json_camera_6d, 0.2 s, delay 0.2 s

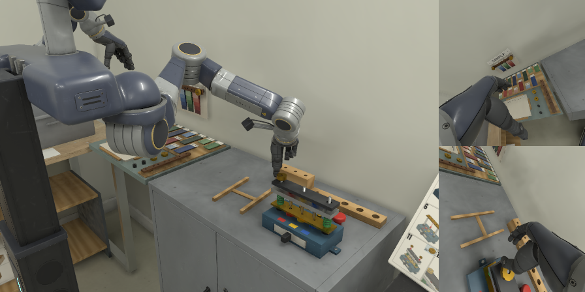R 172 66 1076, 2 92 40, 12 -40 91, 38, tips 21 22 124, 24 76 125, 7 76 125, -10 40 66, -21 39 60. L -348 -265 1257, 3 92 39, -54 34 -77, 96, tips 15 12 123, 21 -106 124, 4 -106 125, -13 -107 122, -28 -104 102. Base. Camera 1555, -2 -92 -40
{"right": {"position": [0.172, 0.066, 1.076], "rotation": [-0.992, -0.034, 0.120, 0.124, -0.401, 0.908], "gripper": 0.038, "thumb": [0.021, 0.022, 0.124], "index": [0.024, 0.076, 0.125], "middle": [0.007, 0.076, 0.125], "ring": [-0.010, 0.040, 0.066], "little": [-0.021, 0.039, 0.060]}, "left": {"position": [-0.348, -0.265, 1.257], "rotation": [0.839, 0.195, -0.509, -0.544, 0.343, -0.766], "gripper": 0.096, "thumb": [0.015, 0.012, 0.123], "index": [0.021, -0.106, 0.124], "middle": [0.004, -0.106, 0.125], "ring": [-0.013, -0.107, 0.122], "little": [-0.028, -0.104, 0.102]}, "base": [0.000, 0.000, 0.000]}

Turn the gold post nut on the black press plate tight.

{"right": {"position": [0.193, 0.070, 1.069], "rotation": [-0.992, -0.031, 0.121, 0.123, -0.402, 0.907], "gripper": 0.039, "thumb": [0.010, 0.021, 0.123], "index": [0.023, 0.076, 0.126], "middle": [0.007, 0.076, 0.125], "ring": [-0.010, 0.040, 0.065], "little": [-0.021, 0.039, 0.060]}, "left": {"position": [-0.346, -0.265, 1.256], "rotation": [0.839, 0.196, -0.508, -0.544, 0.343, -0.766], "gripper": 0.096, "thumb": [0.015, 0.012, 0.123], "index": [0.021, -0.106, 0.124], "middle": [0.004, -0.106, 0.125], "ring": [-0.013, -0.107, 0.122], "little": [-0.028, -0.104, 0.102]}, "base": [0.000, 0.000, 0.000]}
